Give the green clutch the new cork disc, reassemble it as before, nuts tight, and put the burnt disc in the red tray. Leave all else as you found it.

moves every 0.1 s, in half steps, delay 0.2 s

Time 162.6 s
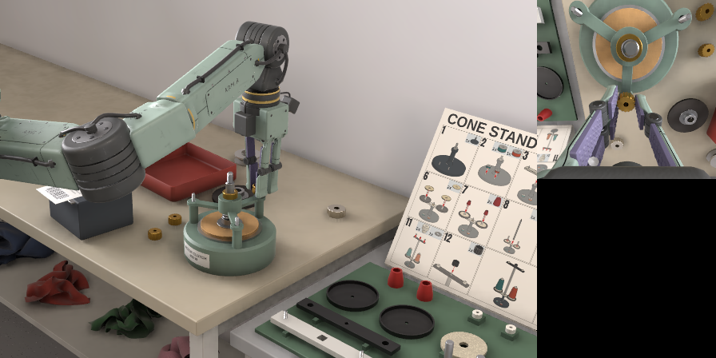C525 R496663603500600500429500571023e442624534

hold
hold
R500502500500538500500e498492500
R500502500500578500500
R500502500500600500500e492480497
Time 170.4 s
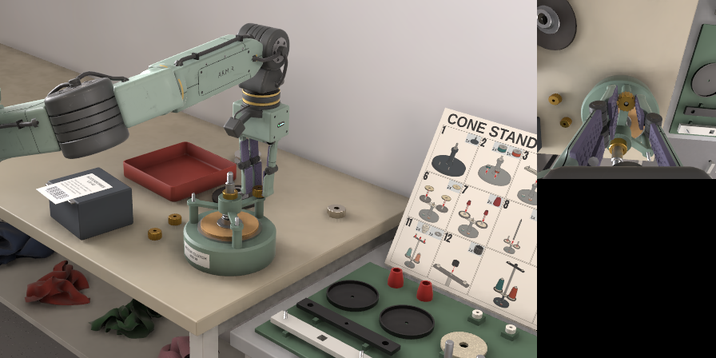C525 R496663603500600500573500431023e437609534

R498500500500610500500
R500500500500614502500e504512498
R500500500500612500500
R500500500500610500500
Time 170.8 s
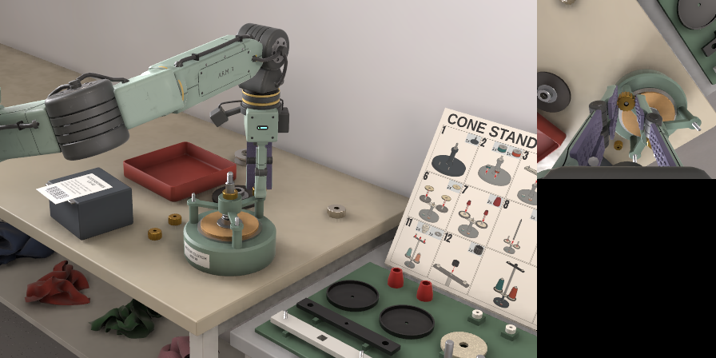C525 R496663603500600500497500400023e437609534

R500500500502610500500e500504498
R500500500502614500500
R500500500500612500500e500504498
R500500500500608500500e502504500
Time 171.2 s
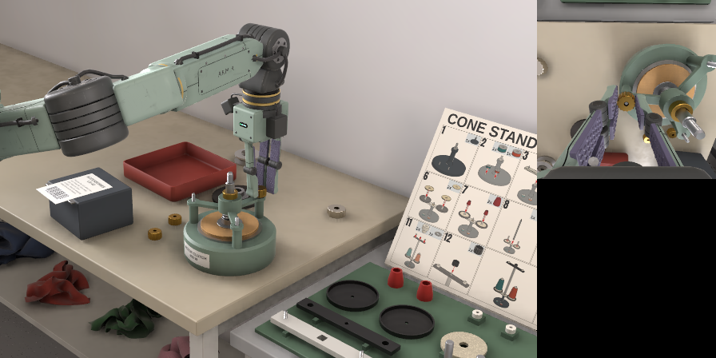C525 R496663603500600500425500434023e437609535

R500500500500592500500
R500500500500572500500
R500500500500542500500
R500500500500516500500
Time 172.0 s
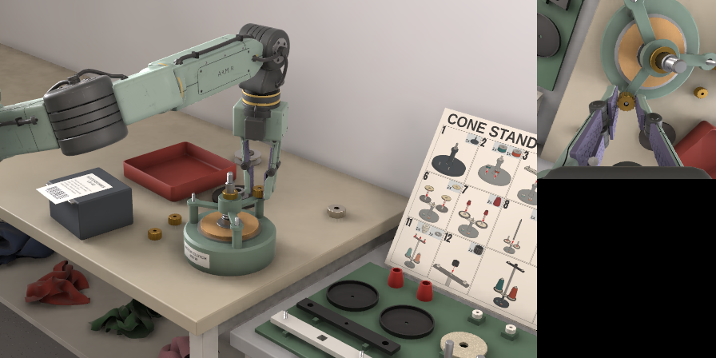C525 R496664603500600500403500524023e437608535

R500500500500402500500
R500500500500392500500e507526495
R500502502500388500500
R500502500500386500500e508526497
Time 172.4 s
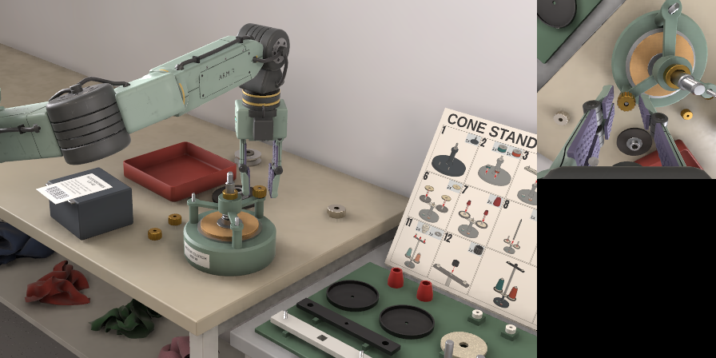C525 R496663603500600500402500479036e438611534

R500500500500388500500
R500500500500390500500e508524501
R500500502500388500500
R500500500500386500500e504514499
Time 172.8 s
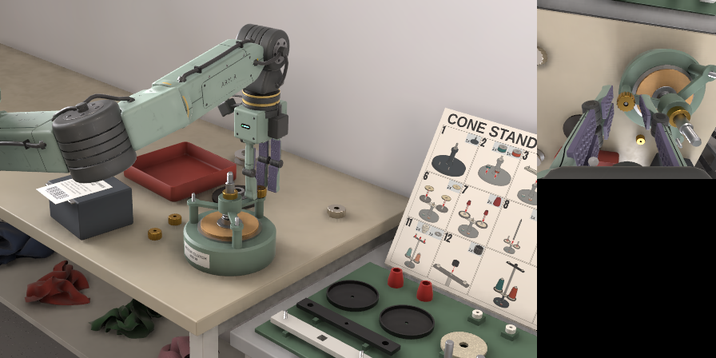C525 R496664603500600500450500414036e440617533

R500500500500390500500e498486502
R500500498500388498500
R500500500500388498500e504510501
R500502500500390500500e498488502
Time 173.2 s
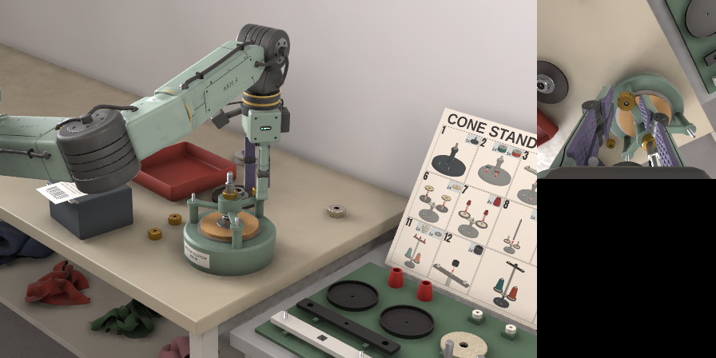C525 R496664603500600501520501402036e440619533

R500500500498386500500e498486502
R500498500500386500500
R500500502500386500500e504514499
R500502500500390500500e496488501
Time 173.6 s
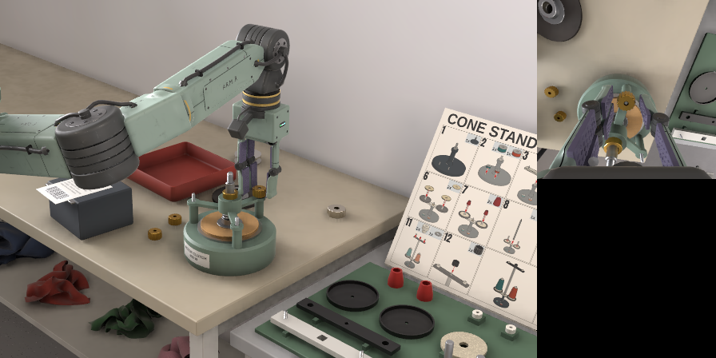C525 R496664603500600500590500457036e440619533

R500500498500390500500e496492499
R500500498500388500500e502508500
R500500500500388500500e498496498
R500500502500388500500e498492500
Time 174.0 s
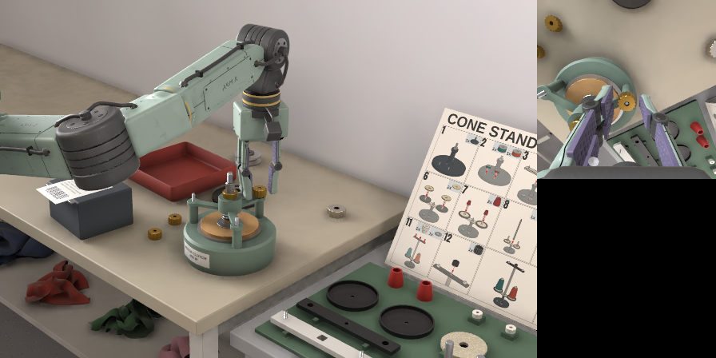C525 R496664603500600500596500528036e440619533

R500498500500388500500e502506500
R500500500500392500500e500502500
R500500500500404500500e494486499
R500500500500432500480
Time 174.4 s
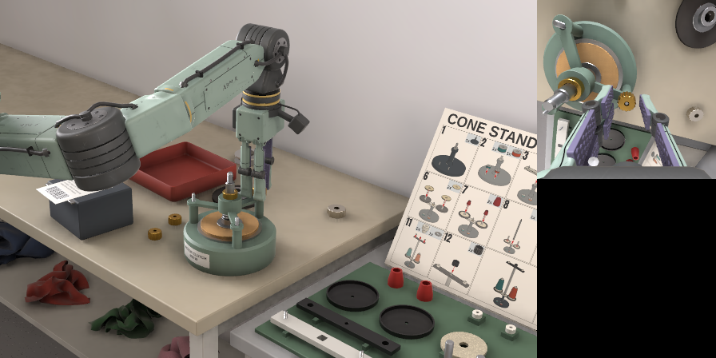C525 R496663603500600500535500594036e441620534

R500500500500496500500e498496498
R500502500500558500500e494484499
R500500500500594500500
R500500498500610500500e490474499
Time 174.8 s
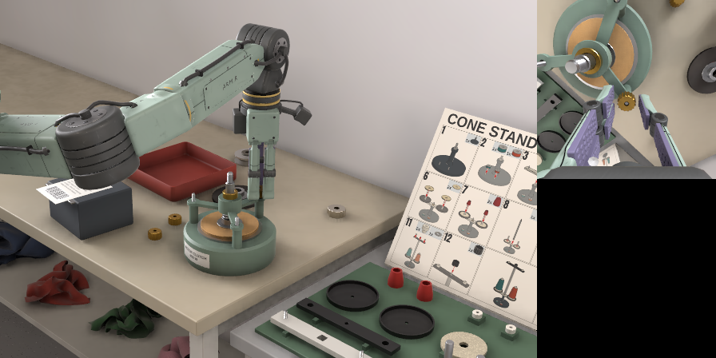C525 R496664603500600500492500600030e440619534

R500500498500614500500
R500500498500612500500e490468503
R500500498500610500500
R500500498500614500490
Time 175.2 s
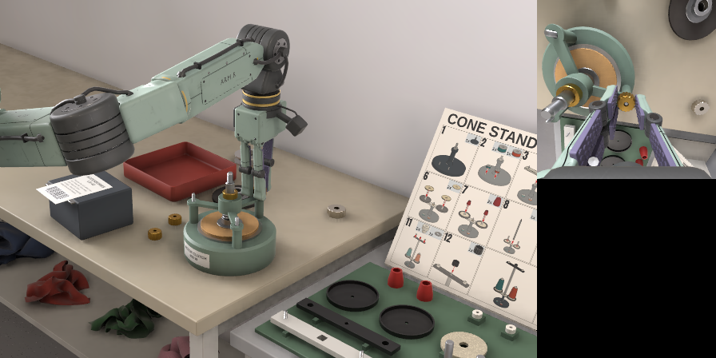C525 R496664603500600500563500578024e439613534

R500500498498612500500e498494502
R500500498498612500500
R500500498500610500500e498496500
R500500498500614500500e500500500
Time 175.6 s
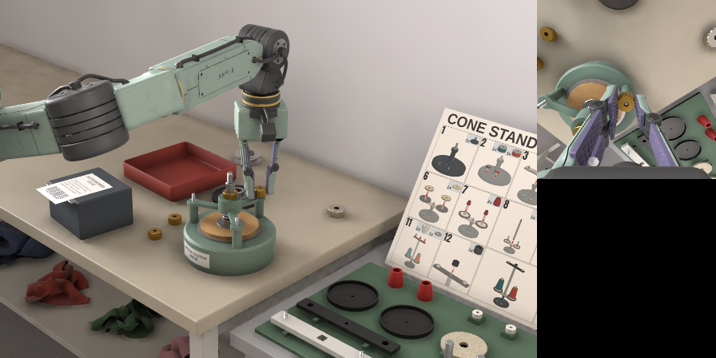C525 R496664603500600500600500506023e437609534

R498500498500614500500
R498498498500612500500e502508498
R498498498500612502500
R498498500500610502500e500500500
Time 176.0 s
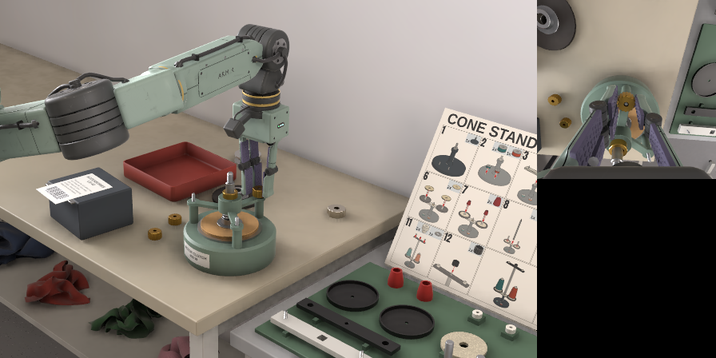C525 R496664603501600500572500431023e437608534

R498500500500614500500e500500500
R498500500500612500500
R498500500500614500500e500502498
R500498500500612500500
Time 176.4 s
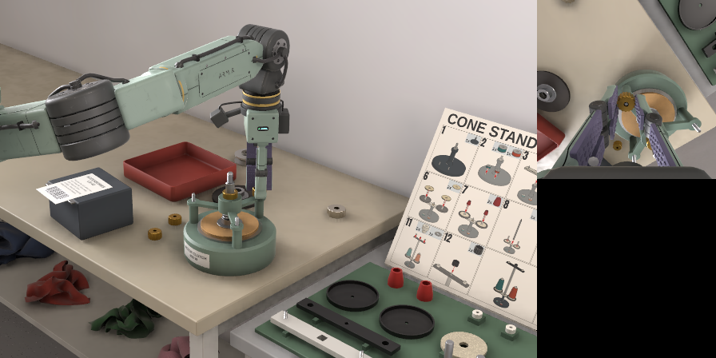C525 R496664603500600500498500400023e437609534

R500498500502614500500e502504500
R500500500502612500500e502508498
R500498500500614500500
R500498500500610500500
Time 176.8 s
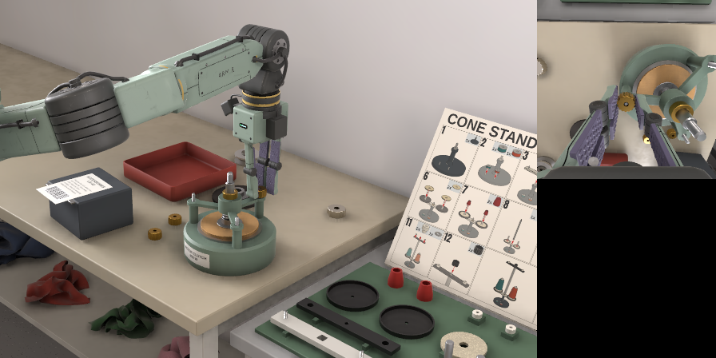C525 R496664603500600500425500434023e437609534

R500498500500592500500
R500498500500572500500e500500500
R500498500500542500500
hold
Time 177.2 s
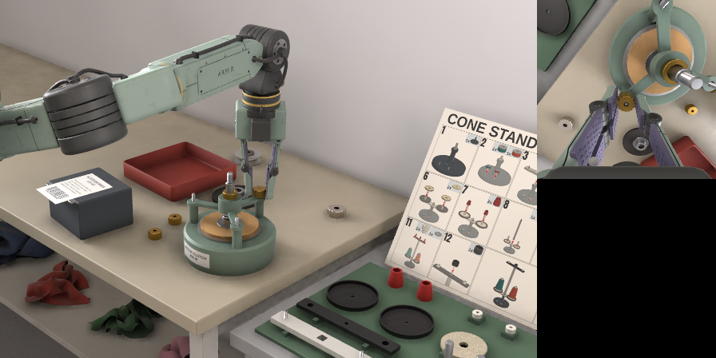C525 R496664603500600500400500506023e436607535

hold
hold
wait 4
R502498500500464500512
R502498500500426500500
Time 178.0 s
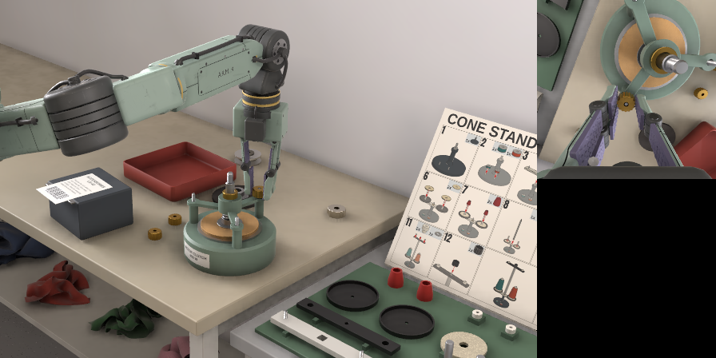C525 R496664603500600500403500524023e437608535

R500498500500404500500
R498500500500392500500e507528495
R500500500500388500500
R500500500500386500500e508524499
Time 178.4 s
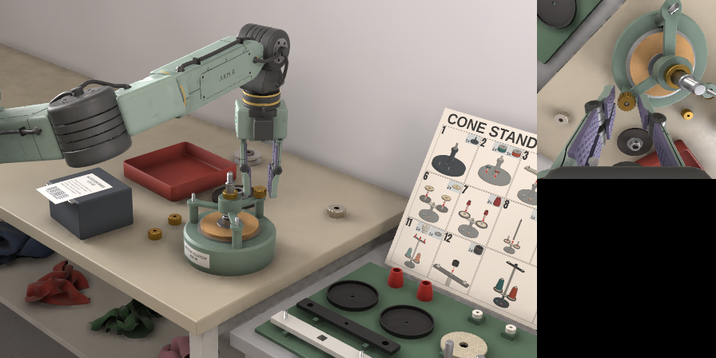C525 R496664603500600500402500479035e438612534

R500500500500388500500
R500502500500388500500
R500500500500386500500e508522501
R500500500498388500500e498488502
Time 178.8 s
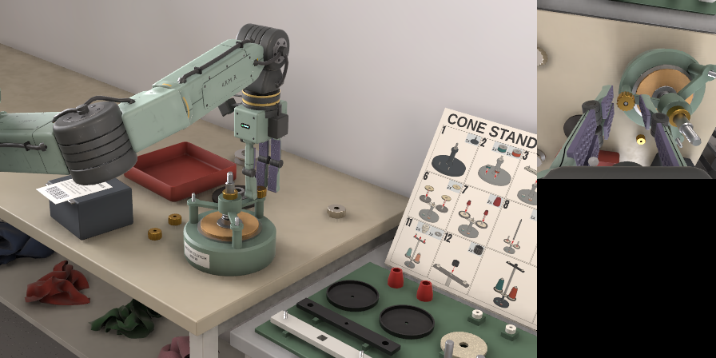C525 R496663603500600500449500414035e440618533

R500500500498390498500e496486501
R500500500500388500500
R500500500500386502500e500500500
R500500500500388500500e496486501
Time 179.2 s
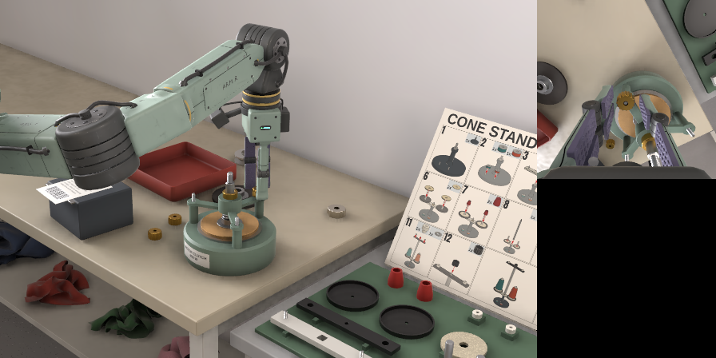C525 R496663603500600500529500404035e440619533

R500500500500388498500e498498498
R500500500500386500500
R500500500500388500500e500494502
R500500500500388500500e496486501
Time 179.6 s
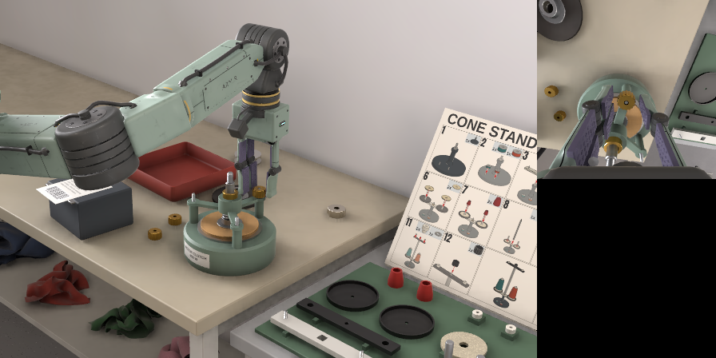C525 R496663603500600500590500457035e440619533

R500500500500388500500
R500502502500388500500e502502502
R500500500500388500500e496488499
R500498498500388500500e498498498
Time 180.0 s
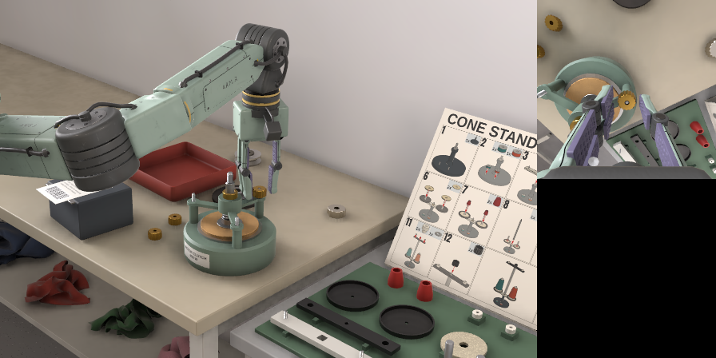C525 R496663603500600500593500538035e441621534

R500500500500386500500e504516499
R500502500500392500500e498496498
R500500500500406500500e496484501
R500498498500432500480
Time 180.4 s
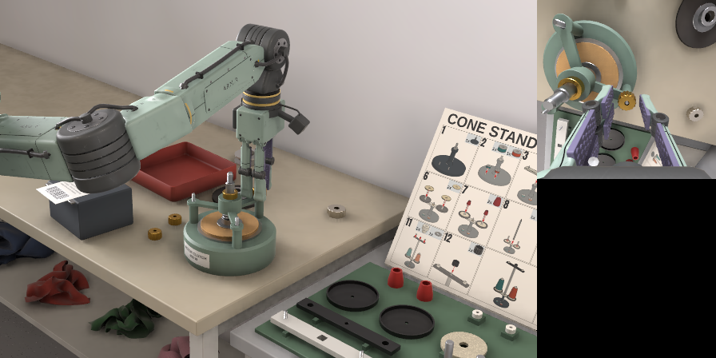C525 R496664603500600500544500590035e441621534

R500500500500496500500
R500500500500558500500e496486501
R500500500500594500500
R500500498500610500500e490470501
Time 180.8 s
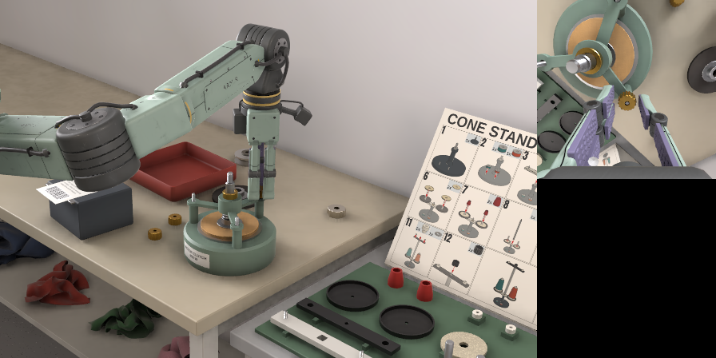C525 R496664603500600500492500600030e440619533

R500500498500612500500
R500500498500612500500e490470503
R500500498498612500500
R500500498498616500500e491468505
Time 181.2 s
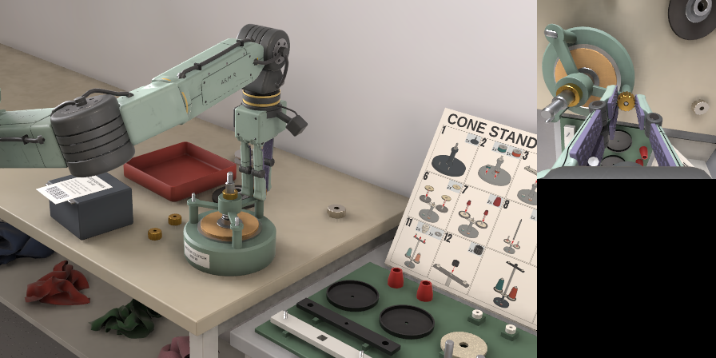C525 R496664603500600501563500578024e439614534

R500500498500614500500e498490502
R500500498500614500500
R500500498500612500500
R500500498500612500500e502504500
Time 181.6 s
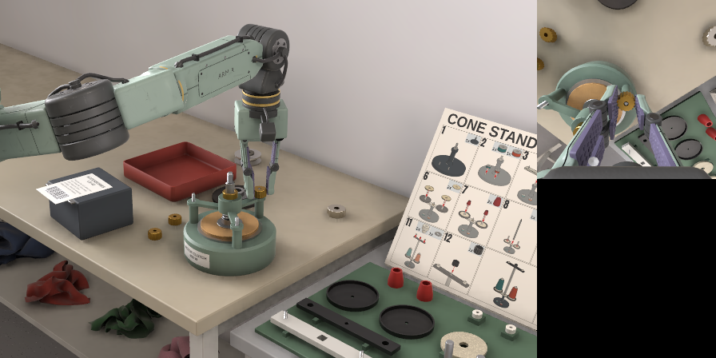C525 R496664603500600500600500505023e437610534

R500500498500612500500
R500500500500614500500e500502500
R500500500500614500500e500500500
R500500500500614500500
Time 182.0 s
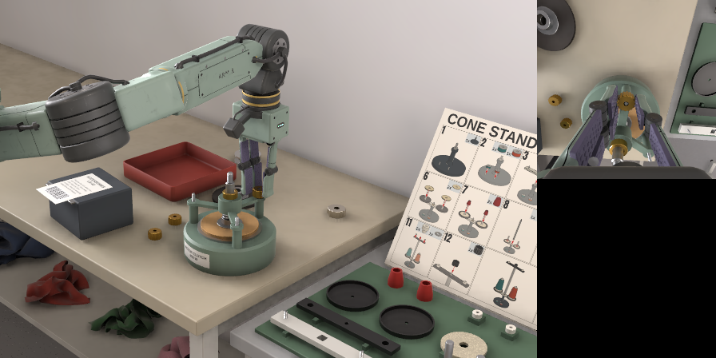C525 R496664603500600500572500430023e437609534

R500500500500614500500e500500500
R500500500500614500500
R500498500502612500500e500504498
R500498500502612500500e502506498
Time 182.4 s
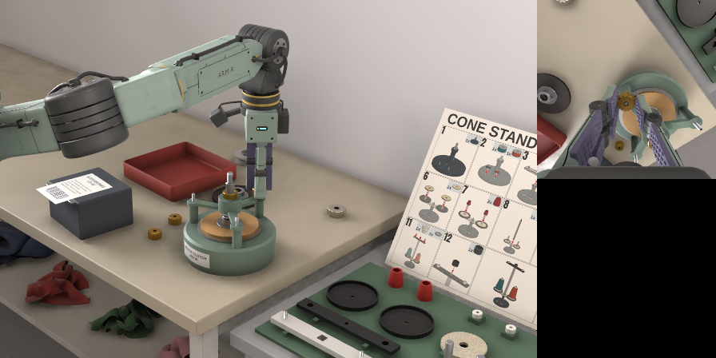C525 R496664603500600500495500400023e437609534

R500498500500614500500
R500500500500610500500e500502500
R500500500500600500500
R502500498502588500500
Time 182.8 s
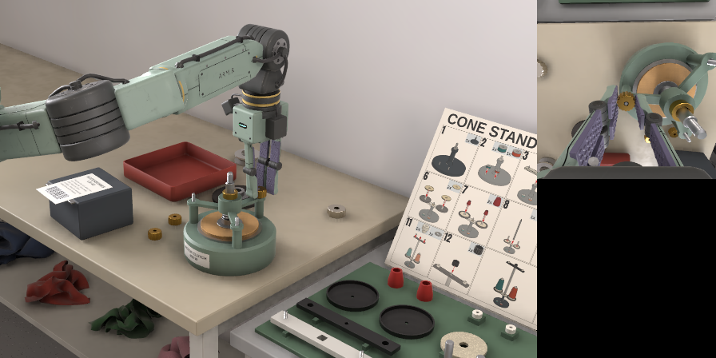C525 R496664603500600500423500436024e437609534

R502500500502568500500
R500500500500556500500
R500500500498546500500
R502500498500536500500
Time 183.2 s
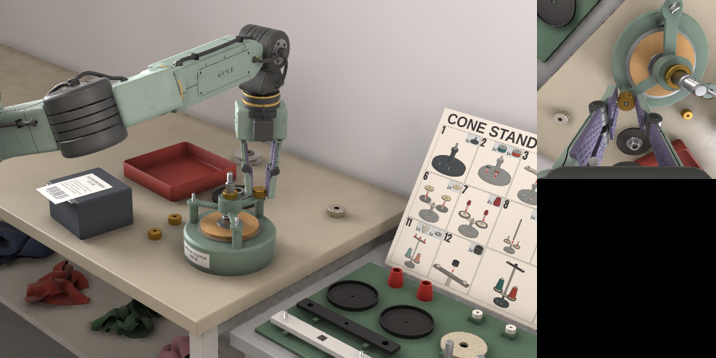C525 R496664603500600501401500488024e437608534

R502500498500526500500
R500500498500518498500
hold
R502500498500504500500
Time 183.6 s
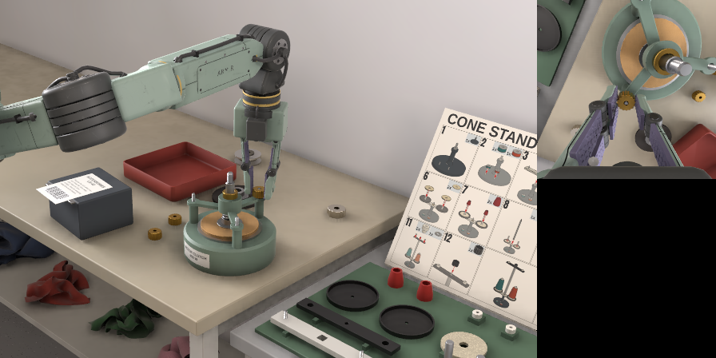C525 R496664603500600501402499518024e436606535

hold
hold
R502500500498500500514
hold
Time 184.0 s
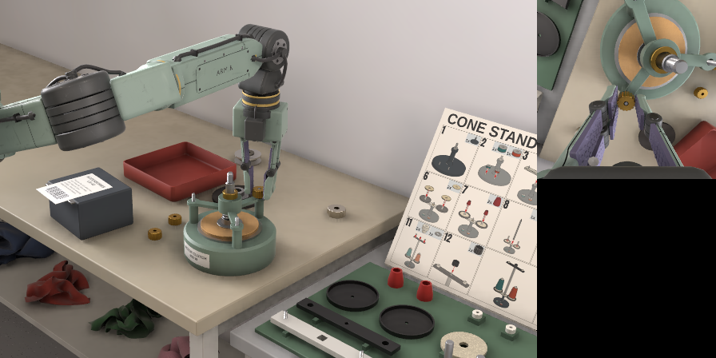C525 R496664603500600501403500524023e436606535

R500500500500500500500
hold
R498498500
R500488500
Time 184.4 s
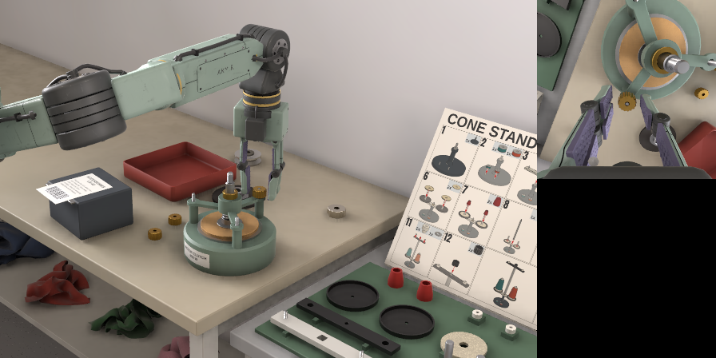C525 R496664603500600500403500524037e436606535

R500472500e502500502
R496452502500490500500e504504501
R490436503500476500500e502498504
R479432509500452500500e499492504
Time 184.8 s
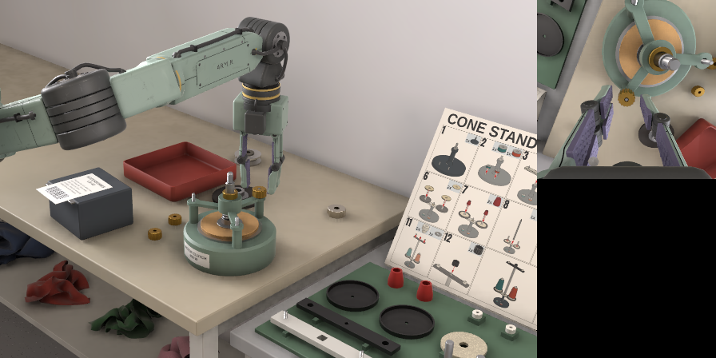C525 R496660603500600500403500523037e436606535

R466438514500428500500e498494502
R450452522500408500500e500502498
R441470526498398500500e498500496
R435484528498392500500e499506496
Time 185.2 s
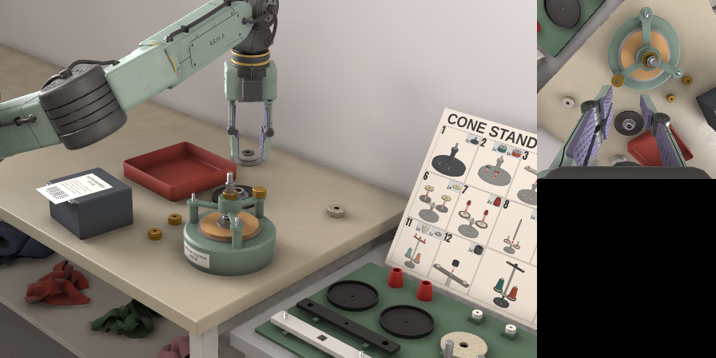C525 R490646605501600501402501481037e436605535

R431494529498392502500e507520495
R429500529500392502500e514530498
R429504531500392502500e510522499
R431516531500394502500e498500498
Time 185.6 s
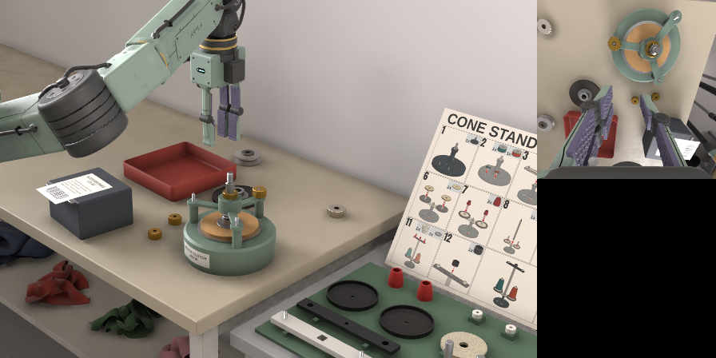C525 R478643610501600500436500423037e436607534

R435528528498392502500e504508499
R448542521500392502500e506516499
R462554517500392502500e507524495
R475562511500394500500e505524495
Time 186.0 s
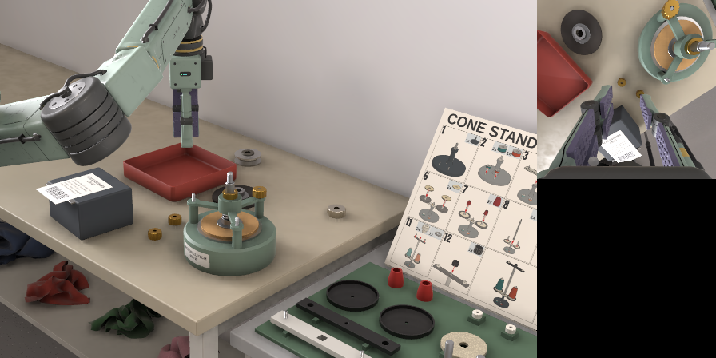C525 R462647617501600500521500402037e437610534

R485568508500392500500e509538493
R494570503500390502500e505534491
R500570500500392502500e509546493
R500568500500402500500e514560496
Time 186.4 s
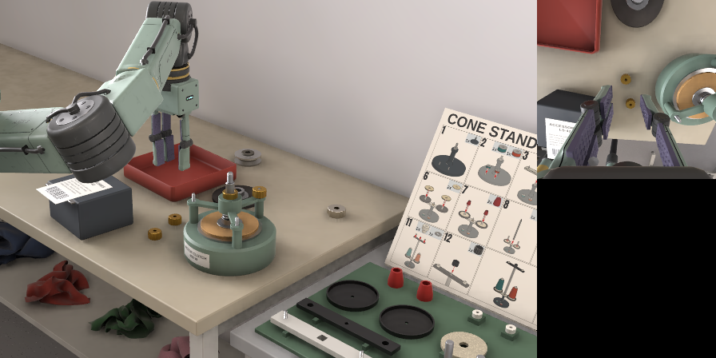C525 R457661619500600500585500447037e439615533

R500566500500412500500e511562495
R500552500500436500500
R500534500500460500500
R498516500500482500500
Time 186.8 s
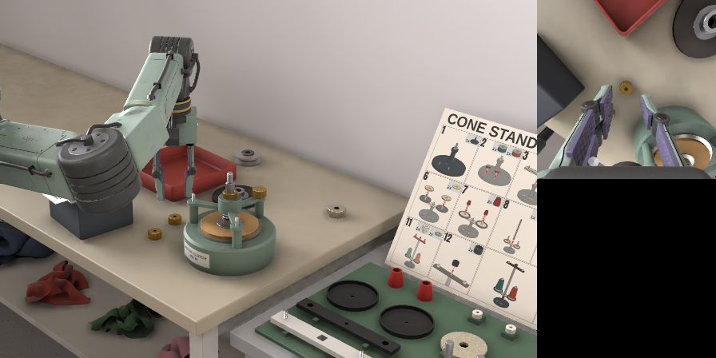C525 R457675619500600500599500513037e441627532

R500506500
hold
hold
hold
hold
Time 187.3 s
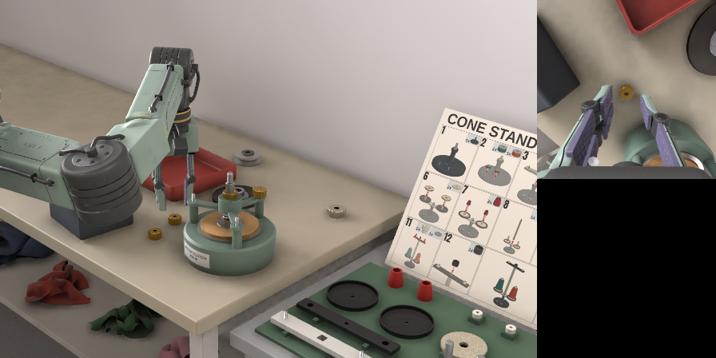C525 R457678619500600500597500525037e441631532

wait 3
R500510500
R500522500
R500532500
R500534500
R500530500
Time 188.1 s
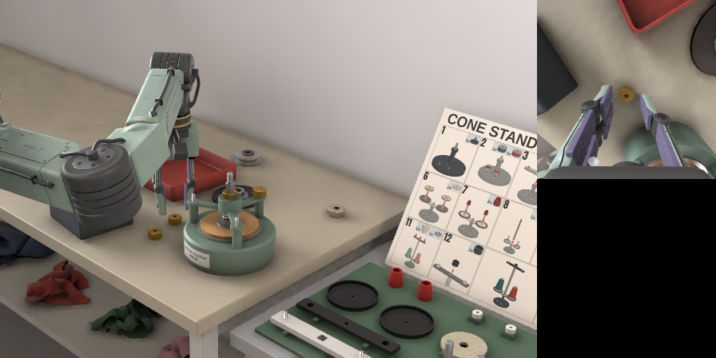C525 R457680619500600500597501525037e441632532

R500522500500500498478
hold
hold
R500500500
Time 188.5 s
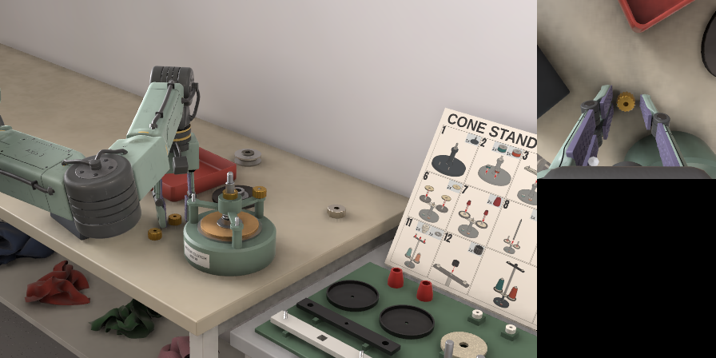C525 R457687619500600500597500525036e441636531

hold
hold
hold
hold
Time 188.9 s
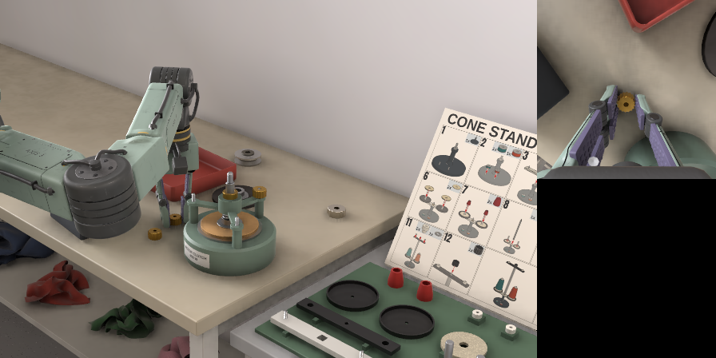C525 R457687619500600500597500525024e441636531

R500498500
R500490500
R500476500500496500500e498482496
R500458500500484500490
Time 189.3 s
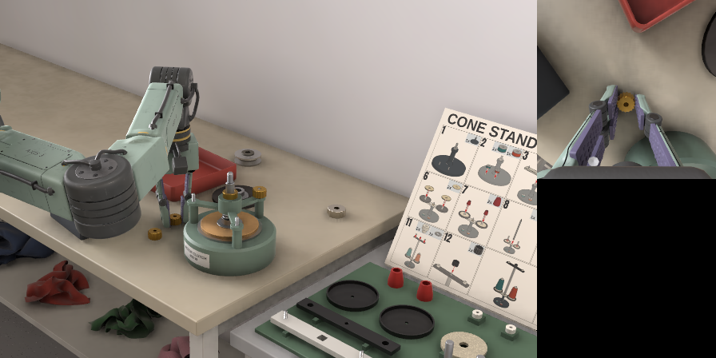C525 R457687619500600500597500525023e441636531

R500440500500466500500e498464500
R500426500500440502500e494442503
R500422498500416502500e488432500
R503420494500400500500e486440502
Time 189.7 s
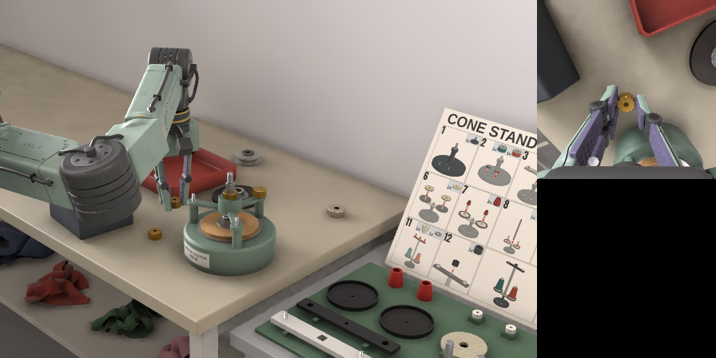C525 R457676619500600500590500543023e441631531

R506420487500392500500e481446496
R514432470500390500500e482480488
R524450451500392500500e487522479
R528474438500396500500e491552475
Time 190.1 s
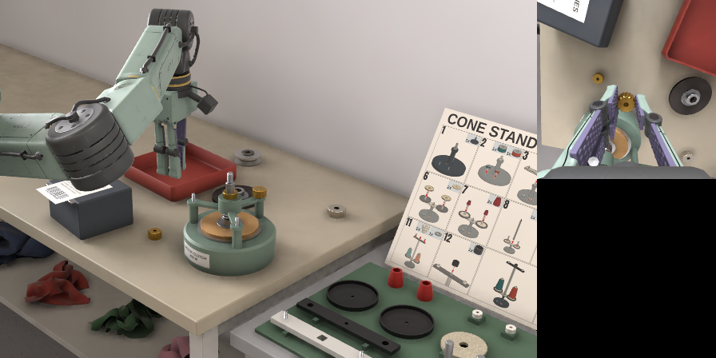C525 R457661618500600500547500588023e438618531

R532492433498400500500e484546472
R532504433498400500500e463508464
R529510440498406500500e444468459
R519518459500428498500e452464470
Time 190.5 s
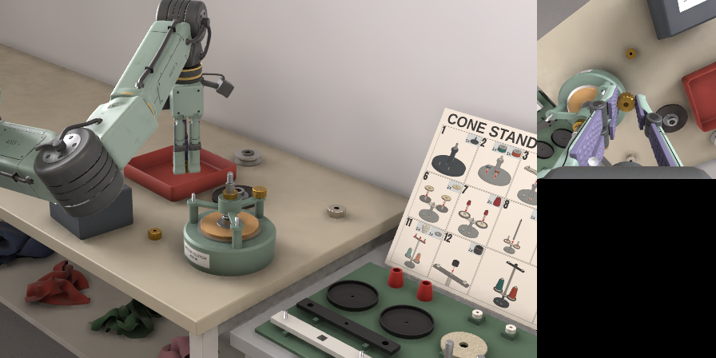C525 R464654604500600501462499593023e435625526

R509524479500452498500e470476484
R503518494500474498500e485490492
R500508498500490500500e494494497
R500500500
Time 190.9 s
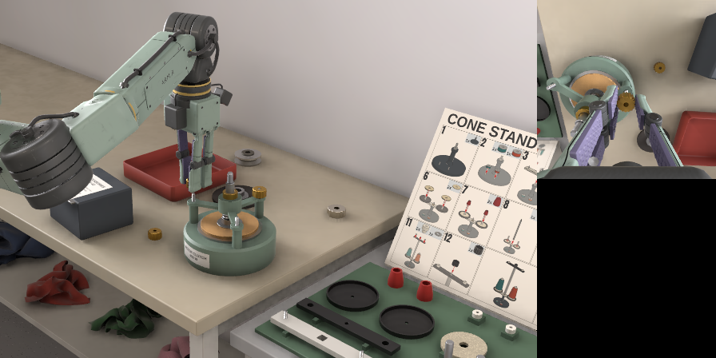C525 R467658597500600500424500566023e426619520

hold
R500500500
R500506500500492500500
R500512500500484500500
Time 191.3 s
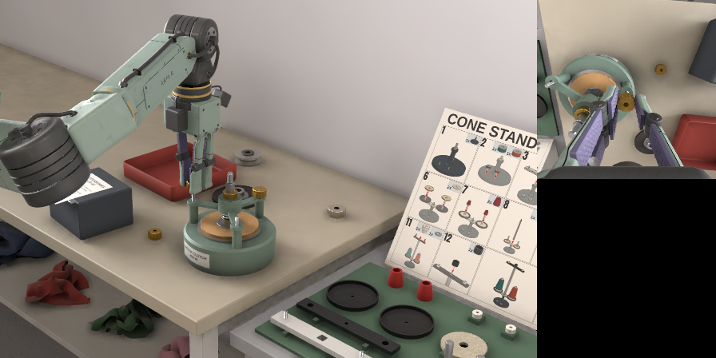C525 R468659597500600500423500564023e425619520

R500516500500486500500
R500516500
R498516500
R500518500
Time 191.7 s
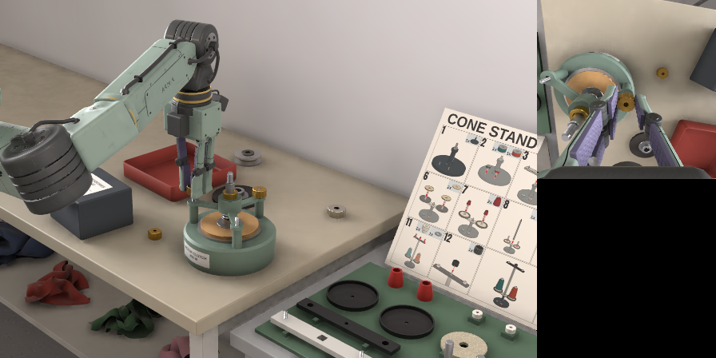C525 R467661597500600500418500557023e426621519

hold
hold
R500502500500538500500e492482499
R500502500500578500500
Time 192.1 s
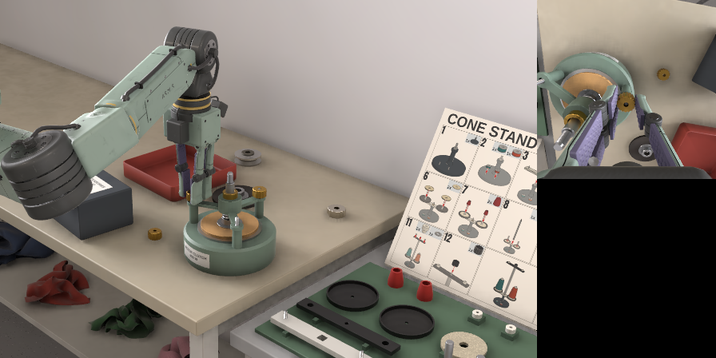C525 R467664597500600500418500557023e426623519

R502502500500602500500e484458502
R502502500500610500500e480450503
R502502498500614500500
R502502498500618500500e478452505
